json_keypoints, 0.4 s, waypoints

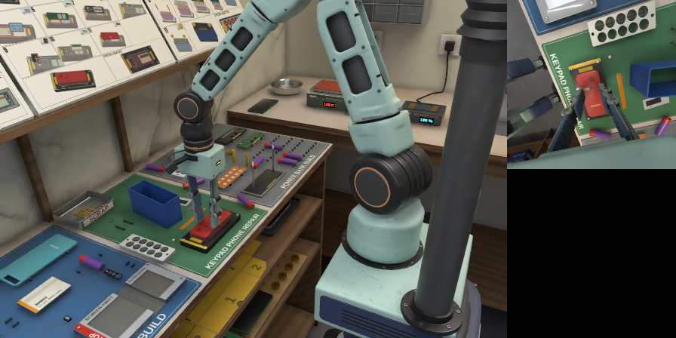R 432 13 54, 0 0 -100, 100 0 0, 34. Base. Camera -89 671 623, 45 -76 -47, -87 -49 -4
{"arm": {"points": [432.3, 12.5, 173.8, 405.5, 13.1, 53.8, 459.1, 13.0, 53.8]}, "base": [0.0, 0.0, 0.000]}

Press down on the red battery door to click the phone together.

{"arm": {"points": [432.0, 11.9, 177.9, 405.5, 13.3, 57.8, 459.1, 12.9, 57.9]}, "base": [0.2, 0.9, 0.000]}
